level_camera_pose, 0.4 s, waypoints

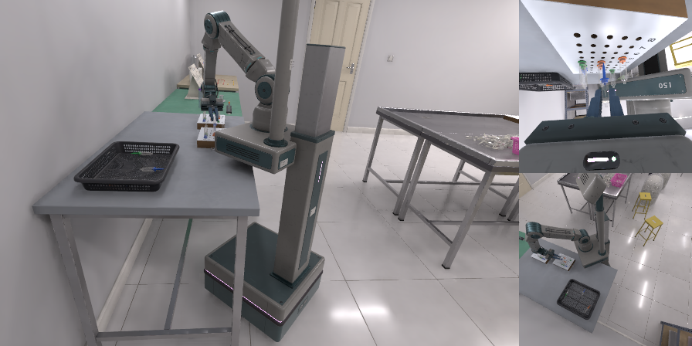R -193 352 1342, 27 49 -83, 95 1 31, 13. Base. Camera 465, 3 43 90, 100 -8 0
R452588586527549417595501531013 B500500500

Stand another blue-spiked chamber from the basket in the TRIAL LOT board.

R452590586527549417595501531009
